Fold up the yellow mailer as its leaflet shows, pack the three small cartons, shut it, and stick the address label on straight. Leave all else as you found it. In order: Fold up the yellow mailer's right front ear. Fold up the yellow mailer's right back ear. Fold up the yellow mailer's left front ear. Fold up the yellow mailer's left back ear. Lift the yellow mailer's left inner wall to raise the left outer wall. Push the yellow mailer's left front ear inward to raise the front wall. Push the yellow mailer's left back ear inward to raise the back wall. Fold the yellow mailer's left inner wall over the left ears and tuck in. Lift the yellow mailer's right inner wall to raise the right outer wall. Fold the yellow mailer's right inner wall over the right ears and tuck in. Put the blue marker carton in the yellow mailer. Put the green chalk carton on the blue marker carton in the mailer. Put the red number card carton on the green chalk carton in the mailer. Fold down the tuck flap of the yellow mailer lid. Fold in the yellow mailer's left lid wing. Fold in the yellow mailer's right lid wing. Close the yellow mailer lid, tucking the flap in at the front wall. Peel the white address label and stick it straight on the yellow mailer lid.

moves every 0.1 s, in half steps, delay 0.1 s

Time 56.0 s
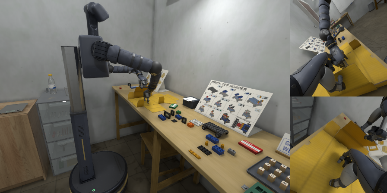C519 R507615559501600501458499591042t516502624i516573625m506544573r490541565l479540559e519526472 L496588582511598485448519583021t517478606i517428607m506456574r490460566l479461560e405549624

L441488507499500502500
L430498489503500505500
L430502487
L458504492501500503500
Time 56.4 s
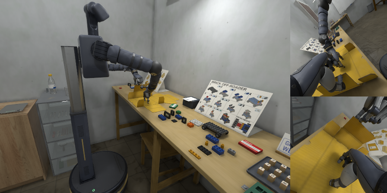C519 R507615559500600501458499591042t516502624i516573625m506544573r490541565l479540559e519526472 L482584583511598485447518583021t517478606i517428607m506456574r490460566l479461560e393544629

hold
hold
hold
hold
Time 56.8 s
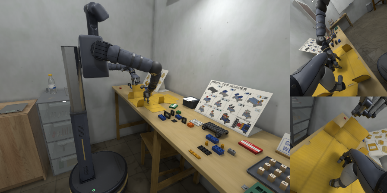C519 R507615559500600501458499591042t516502624i516573625m506544573r490541565l479540559e519526472 L478584582510598486447517583021t517478606i517428607m506456574r490460566l479461560e387542630

hold
R502540482 L487528481
R506534475 L467552455
R504538482 L456562443
